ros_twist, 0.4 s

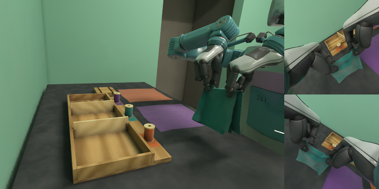R 503 -14 970, 0 26 -96, 100 4 1, 0, tips 16 33 124, 17 49 125, 6 44 66. L 502 69 970, 0 -26 -97, -100 3 -1, 1, tips 16 -27 124, 18 -42 122, 6 -44 67. Base. Camera 907 396 1087, -39 -88 -28, -92 39 7

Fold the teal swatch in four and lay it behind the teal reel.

right_twist: {linear: {x: 0.200, y: -0.040, z: 0.043}, angular: {x: 0.00, y: -0.28, z: -0.01}}
right_gripper: {position: 0.000}
right_thumb: {thumb_x: 0.000, thumb_y: 0.005, thumb_z: -0.001}
right_index: {index_x: 0.002, index_y: -0.004, index_z: -0.001}
right_middle: {middle_x: 0.000, middle_y: 0.000, middle_z: 0.000}
left_twist: {linear: {x: 0.200, y: -0.041, z: 0.044}, angular: {x: 0.00, y: -0.28, z: 0.00}}
left_gripper: {position: 0.000}
left_thumb: {thumb_x: 0.001, thumb_y: -0.007, thumb_z: -0.001}
left_index: {index_x: 0.000, index_y: 0.003, index_z: -0.004}
left_middle: {middle_x: 0.000, middle_y: 0.000, middle_z: 0.000}
cmd_vel: {linear: {x: 0.000, y: 0.000}, angular: {z: 0.000}}
